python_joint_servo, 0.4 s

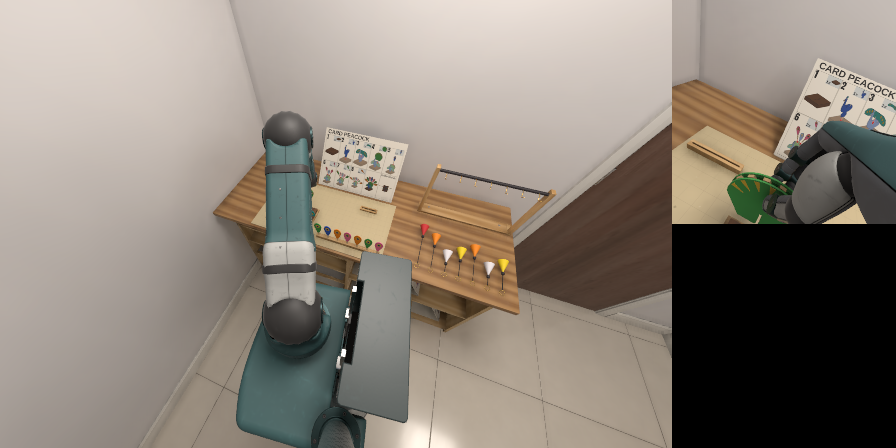R joints 75 51 101 -14 32, 252 -601 962, 35 -7 -93, -18 -98 1, 4, tips 15 34 124, 22 53 125, 4 53 125. Torso joints 776. Base. Head -78 54. Camera -46 102 1717, 12 -57 -81, -98 -21 0
arm.servo_j([1.310, 0.890, 1.759, -0.246, 0.565])
arm.gripper.move(0.004)
arm.move_thumb(0.015, 0.034, 0.124)
arm.move_index(0.022, 0.053, 0.125)
arm.move_middle(0.004, 0.053, 0.125)
torso.move(0.776)
base.move(0.000, 0.000, 0.000)
head.move(-1.358, 0.950)

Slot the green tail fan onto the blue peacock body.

arm.servo_j([1.315, 0.893, 1.761, -0.244, 0.558])
arm.gripper.move(0.000)
arm.move_thumb(0.016, 0.045, 0.121)
arm.move_index(0.021, 0.045, 0.122)
arm.move_middle(0.004, 0.049, 0.122)
